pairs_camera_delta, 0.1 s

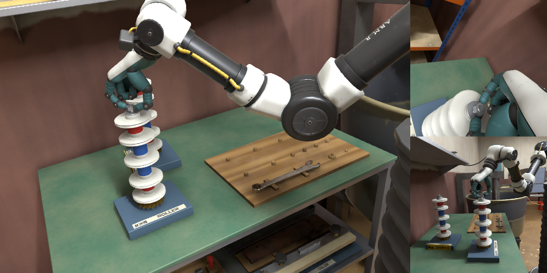R -154 -54 732, 11 88 46, -91 -10 40, 13, tips 18 27 106, 17 67 107, 7 42 70, -10 41 61, -21 40 55. Base. Camera 544, -10 -88 -46

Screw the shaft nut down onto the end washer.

position x=-2 y=-1 z=+0 rotation rx=-4.0 ry=-27.8 rz=-14.5 grip=-1 thumb thumb_x=+0 thumb_y=+0 thumb_z=+0 index index_x=+0 index_y=-1 index_z=+0 middle middle_x=+0 middle_y=+1 middle_z=+3 ring ring_x=+0 ring_y=+0 ring_z=+3 little little_x=+0 little_y=+0 little_z=+1 | base forward=+0 left=+0 turn_left=+0.0
